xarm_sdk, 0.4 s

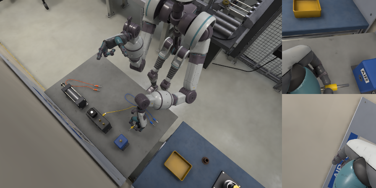R 672 -9 1445, 67 73 10, 74 -67 -11, 85, tips 21 -14 152, 22 129 153, 8 55 93. L 774 238 917, 52 -33 -79, 3 -92 40, 0, tips 25 -42 133, 27 -69 135, 9 -55 78. Base. Camera 996 446 2110, -35 -26 -90, -67 74 5
right.set_servo_cartesian([672.1, -9.0, 1445.1, -46.1, -81.5, -86.2])
right.set_gripper_position(611)
right.move_thumb(21.4, -13.9, 151.8)
right.move_index(21.7, 129.3, 152.5)
right.move_middle(8.4, 54.7, 93.4)
left.set_servo_cartesian([773.6, 237.8, 916.6, 153.2, -27.7, 14.9])
left.set_gripper_position(0)
left.move_thumb(24.7, -42.0, 132.9)
left.move_index(27.2, -69.3, 135.4)
left.move_middle(8.7, -55.4, 78.1)
base.move(0.0, 0.0, 0.0)

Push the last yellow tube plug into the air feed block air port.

right.set_servo_cartesian([672.6, -9.4, 1444.8, -46.1, -81.5, -86.2])
right.set_gripper_position(610)
right.move_thumb(21.2, -13.5, 151.9)
right.move_index(22.0, 129.5, 152.5)
right.move_middle(8.8, 54.7, 93.8)
left.set_servo_cartesian([786.6, 244.6, 892.5, 152.4, -27.0, 18.8])
left.set_gripper_position(2)
left.move_thumb(25.7, -49.0, 130.0)
left.move_index(28.2, -62.2, 131.9)
left.move_middle(8.7, -55.4, 78.0)
